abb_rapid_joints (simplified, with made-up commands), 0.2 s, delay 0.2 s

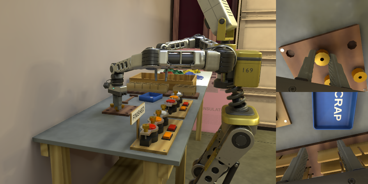R joints 115 60 -117 107 -80 82 -46, 425 -287 127, 0 0 -100, 100 -1 0, 56. L joints 92 17 -110 58 -78 75 98, 570 132 36, 0 0 -100, 86 -51 0, 25. Torso joints 409. Base. Camera 65 1339 417, 30 -93 -22, -95 -31 0
T_ROB_R: MoveAbsJ [114.8,59.6,-116.9,106.9,-79.7,81.6,-45.5], v10, fine, tool0;
T_ROB_R: g_MoveTo 56.4;
T_ROB_L: MoveAbsJ [91.9,17.0,-109.6,57.9,-78.1,75.1,98.1], v10, fine, tool0;
T_ROB_L: g_MoveTo 25.4;
Set_torso [409.1];
Set_base [0.0,0.0,0.0];

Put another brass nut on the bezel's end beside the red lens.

T_ROB_L: MoveAbsJ [99.8,24.5,-111.1,79.9,-77.9,75.3,111.3], v500, fine, tool0;
T_ROB_L: g_MoveTo 21.8;
